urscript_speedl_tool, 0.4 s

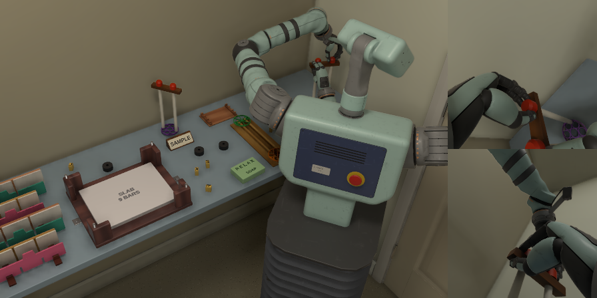R 346 1023 1656, -23 0 97, 0 -100 0, 2, tips 13 29 104, 13 48 106, 6 38 52. L 416 999 1668, -1 100 0, -88 -1 -48, 16, tips 13 -26 104, 20 -55 105, 6 -54 105. Base. Camera 1221, 0 66 75, 100 0 0

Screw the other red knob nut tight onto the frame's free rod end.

speedl(in_tool([-0.001, 0.000, 0.000, 0.00, 0.00, 0.00]), a=5) # right
rq_move(255) # right
set_thumb([0.000, 0.000, 0.000]) # right
set_index([0.000, 0.000, 0.000]) # right
set_middle([0.000, 0.000, 0.000]) # right
speedl(in_tool([0.000, -0.001, 0.002, 0.00, 0.00, 2.05]), a=5) # left
rq_move(251) # left
set_thumb([0.000, 0.000, 0.000]) # left
set_index([0.000, 0.000, 0.000]) # left
set_middle([0.000, 0.000, 0.000]) # left
set_base([0.000, 0.000, 0.000])
